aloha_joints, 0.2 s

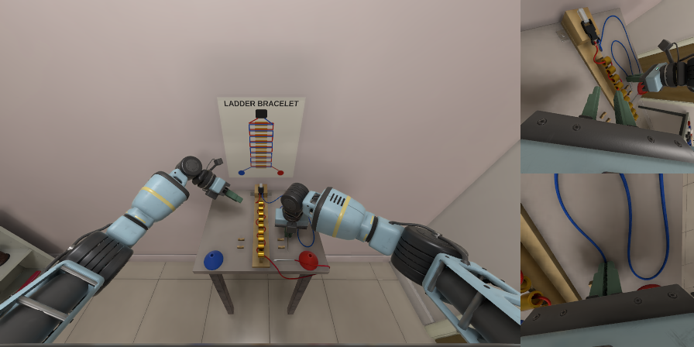R joints 71 20 -75 78 59 -85 61, 501 -108 12, 1 0 -100, -10 -99 0, 3. L joints 66 19 -41 62 84 -79 -19, 584 89 119, 0 -71 -70, -65 -53 54, 25. Torso joints 488. Base. Head 0 40. Camera 136 0 621, 77 0 -64, 0 -100 0
[1.155, 0.326, -0.714, 1.076, 1.461, -1.383, -0.328, 0.23, 1.241, 0.358, -1.307, 1.362, 1.026, -1.491, 1.056, 0.03, 0.488, 0.000, 0.000, 0.000, 0.000, 0.699]

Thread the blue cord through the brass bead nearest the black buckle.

[1.163, 0.310, -0.720, 1.040, 1.459, -1.375, -0.456, 0.23, 1.253, 0.365, -1.297, 1.385, 1.034, -1.514, 1.068, 0.00, 0.488, 0.000, 0.000, 0.000, 0.000, 0.699]
